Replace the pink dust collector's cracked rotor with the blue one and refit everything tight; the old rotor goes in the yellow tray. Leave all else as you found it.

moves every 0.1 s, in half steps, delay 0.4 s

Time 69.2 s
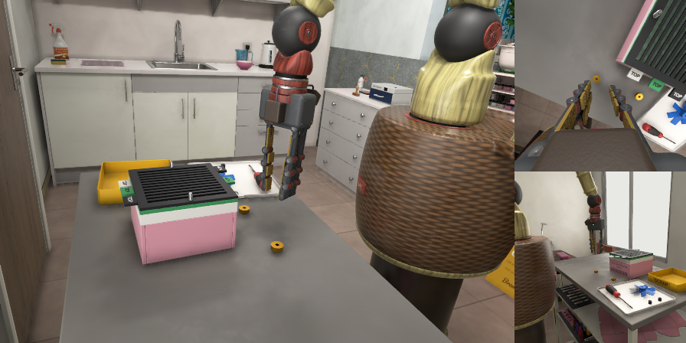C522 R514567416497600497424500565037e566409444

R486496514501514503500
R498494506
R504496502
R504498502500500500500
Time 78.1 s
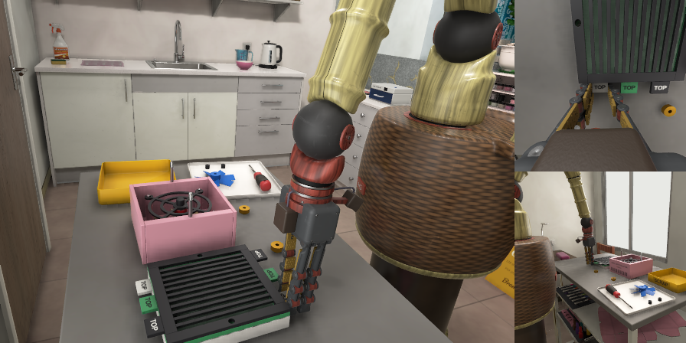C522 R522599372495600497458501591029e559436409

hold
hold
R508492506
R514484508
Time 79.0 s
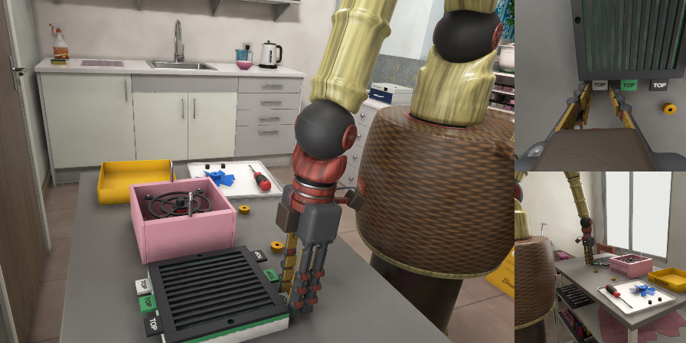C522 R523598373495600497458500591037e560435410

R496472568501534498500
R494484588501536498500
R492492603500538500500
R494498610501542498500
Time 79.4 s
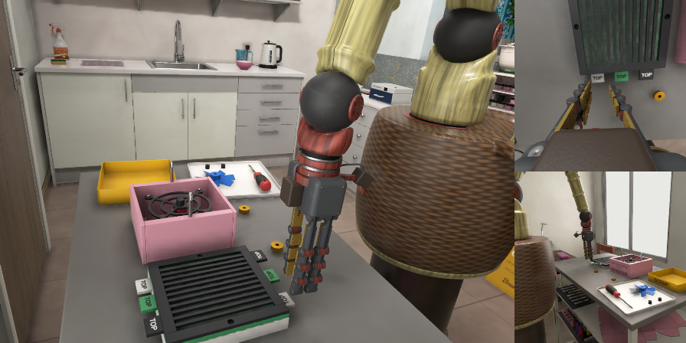C522 R523588375495600498466500594039e564427414

R494498610501542498500
R492498609501542498500
R492496609503542499500
R494496610503542499500
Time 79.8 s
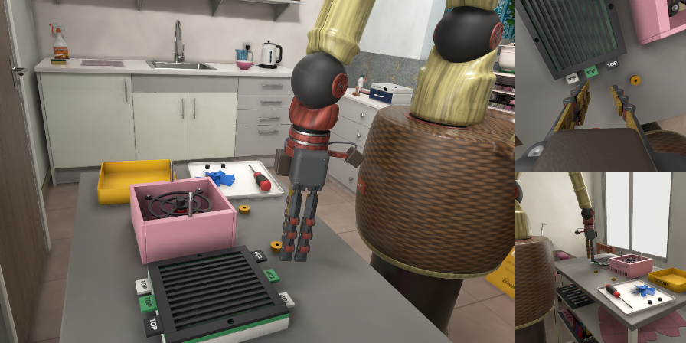C522 R521584393495600499493501600046e562422425

R494498608500542500500
R492498609500542500500
R492498609503542499500
R492498609503542499500
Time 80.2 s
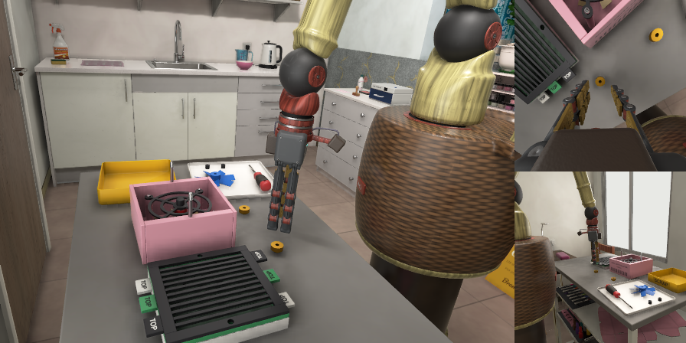C522 R519584417497600500525501597046e559419437

R494498610501542498500
R492496609501542498500
R492496609503542499500
R492498609503542499500
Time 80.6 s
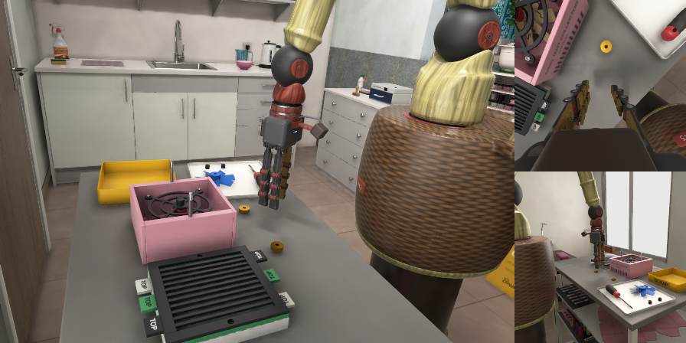C522 R516584440498600500554501584046e556418451

R492498609500542500500
R492500605500536500500
R493500596503530499500
R494504573503528499500
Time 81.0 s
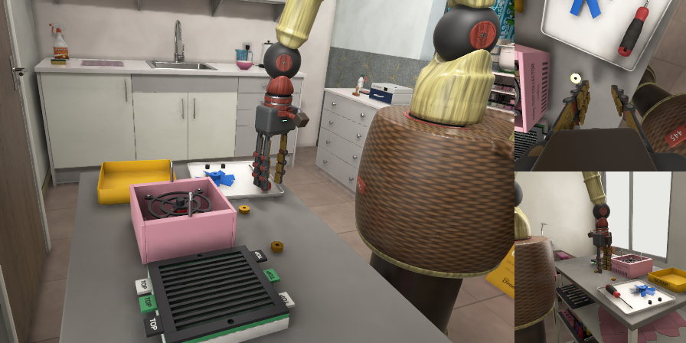C522 R514584463499600500578501563046e554418465

R496508546502526501500
R498506521502516501500
R500500506502506501500
hold
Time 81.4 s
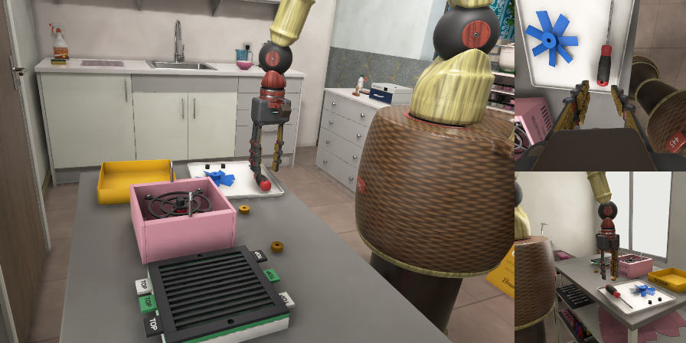C522 R511584486500600499592501539046e553419479

R503496499
hold
hold
R501498498
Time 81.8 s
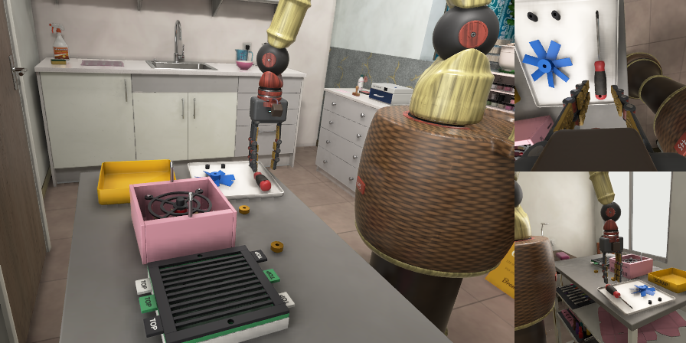C522 R511586492500600499596500527046e552421483

hold
hold
hold
R500512506
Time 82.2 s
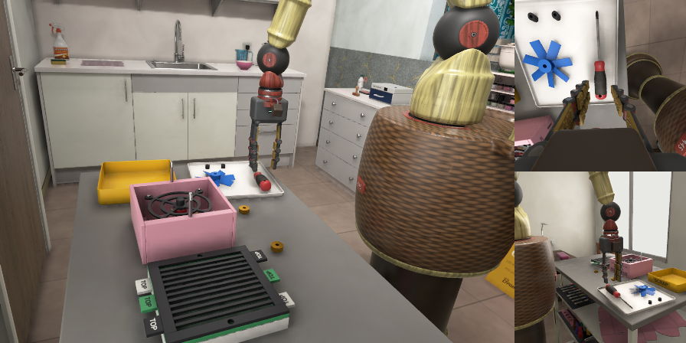C522 R511586492500600500596500527046e552420483

R499530513
R500538511500498500500
R500538506
R503536503
R504530502
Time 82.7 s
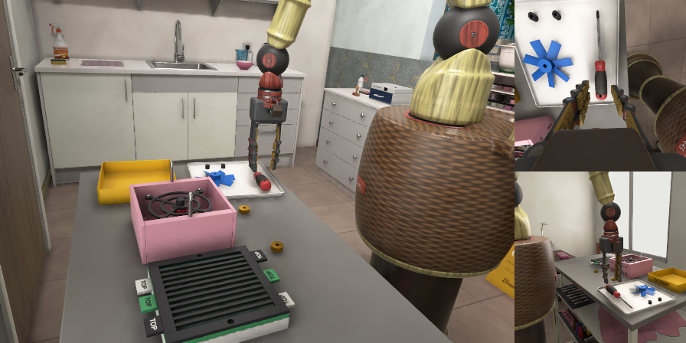C522 R510587492499600500596501527046e551421483

R503516499
hold
hold
R502496501500500500482
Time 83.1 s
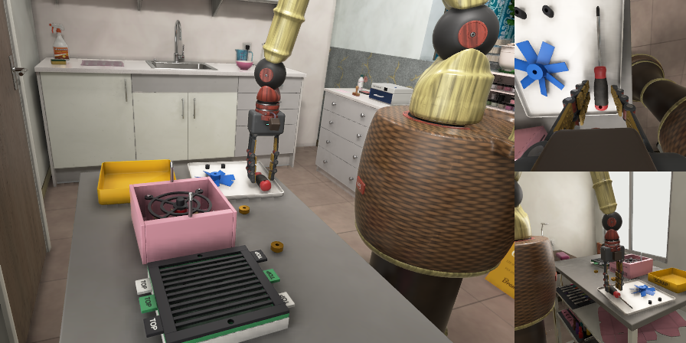C522 R510596494500600500596500528046e545428486

hold
hold
hold
hold
hold
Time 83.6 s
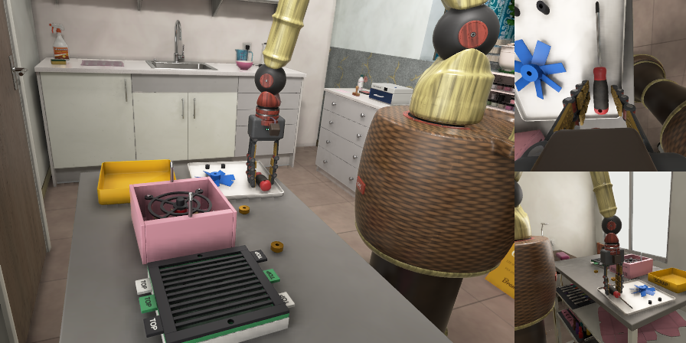C522 R510599494500600500596500528046e544430486

hold
hold
hold
R503496499500500500495
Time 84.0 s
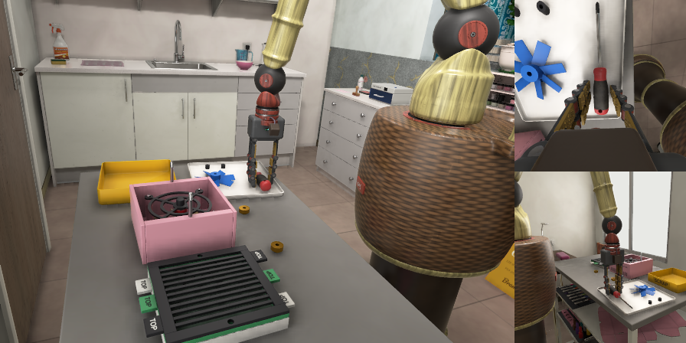C522 R510599494500600500596500528038e544430486

hold
hold
R502498501
hold
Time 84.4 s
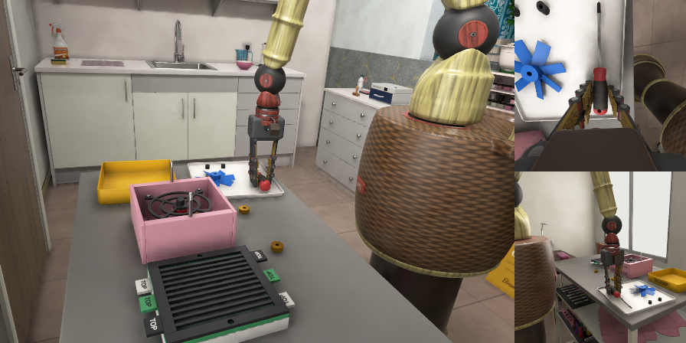C522 R510599494500600500596500528031e544430486

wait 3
R502478501
R502456501
R503434499
R503424499
R498420499
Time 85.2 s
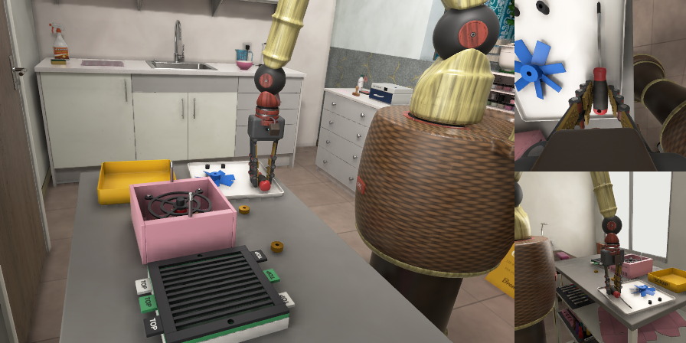C522 R510599494500600500596500528031e544430486

R494426498499498497500
R484444496496488498500
R477464493494474498500
R471478492493460497500
